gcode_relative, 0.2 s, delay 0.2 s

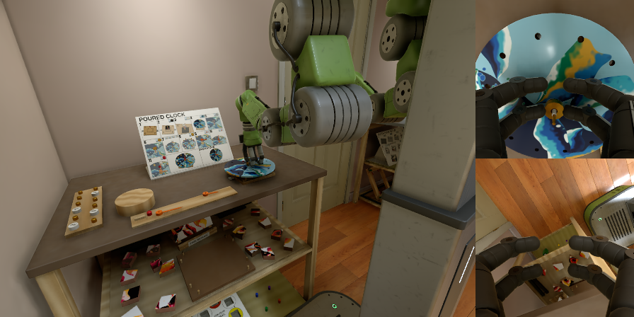R 369 -416 925, 0 0 -100, -86 51 0, 30, tips 18 -23 131, 18 23 131, -18 23 131, -18 -23 131. L 457 66 881, -1 -6 -100, -96 27 -1, 16, tips 18 16 131, 18 -15 130, -18 -18 132, -18 18 131. Base. Camera -230 537 1211, 81 -47 -34, -51 -86 -5

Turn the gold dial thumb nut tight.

T2 G91 G1 X-4.0 Y6.8 Z0.5 A-0.2 B-0.2 C-23.7 S15.5
T2 M100 (middle) 0.0 1.4 -0.2
T2 M100 (ring) 0.0 -1.2 -0.4
